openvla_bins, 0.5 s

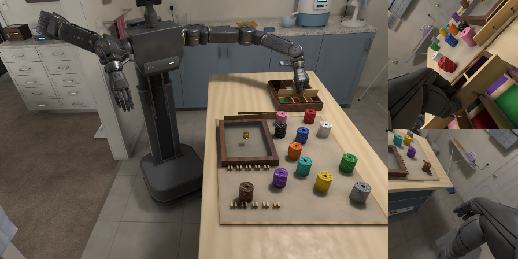R -252 -106 949, 7 81 59, 43 51 -75, 81, tips 13 -10 103, 18 89 104, 3 90 105, -11 90 102, -24 88 86. L 544 -200 1313, 17 83 53, 3 -54 84, 0, tips 12 -33 104, 18 -44 106, 7 -45 105, -9 -36 48, -18 -35 43. Base. Camera 723, -7 -81 -59

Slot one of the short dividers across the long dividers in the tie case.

128 128 128 128 128 128 255 128 128 128 128 128 128 128 128 128 128 128 128 128 128 128 128 132 131 128 131 124 0 128 127 127 128 129 128 128 128 128 128 127 127 128 128 128 128 128 128
